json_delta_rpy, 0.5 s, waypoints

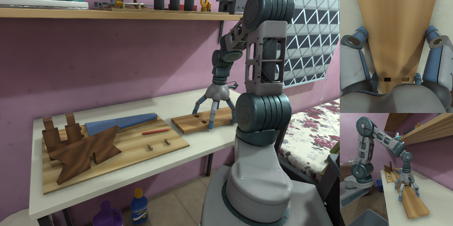R 200 -444 21, 0 2 -100, 4 100 2, 160, tips 0 -91 156, 93 0 156, 0 92 156, -91 0 157. Base. Camera 173 399 447, 24 -86 -45, -96 -29 3

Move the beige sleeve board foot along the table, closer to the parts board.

{"arm": {"position": {"x": 0.2, "y": -0.9, "z": 6.7}, "rotation": {"roll": -0.1, "pitch": 0.0, "yaw": 0.0}, "grip": 0.93, "thumb": {"thumb_x": 0.0, "thumb_y": 41.6, "thumb_z": 4.8}, "index": {"index_x": -65.0, "index_y": 1.0, "index_z": 2.0}, "middle": {"middle_x": 0.0, "middle_y": -64.7, "middle_z": 0.8}, "ring": {"ring_x": 63.0, "ring_y": 1.0, "ring_z": 1.0}}}
